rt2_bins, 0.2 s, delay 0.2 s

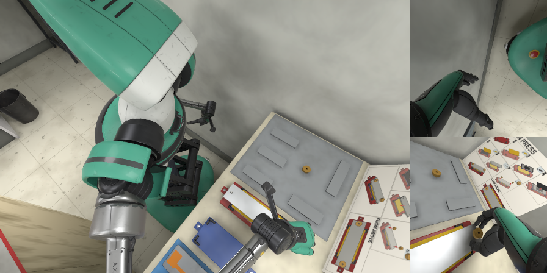R 488 -261 916, -1 -1 -100, 99 13 -1, 36, tips 16 22 124, 24 73 125, 7 73 125, -10 39 63, -22 40 56. L 96 308 605, -80 -2 -60, -51 -51 69, 96, tips 15 12 123, 21 -106 124, 4 -106 125, -13 -107 122, -28 -104 102. Base. Camera 275 -340 1574, -10 50 -86, 99 13 -4

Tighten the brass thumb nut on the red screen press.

0 128 128 128 128 128 194 159 128 128 128 128 128 128 128 128 128 128 128 129 128 128 129 128 128 128 128 128 128 0 128 128 128 128 128 128 128 128 128 128 128 128 128 128 128 128 128 128
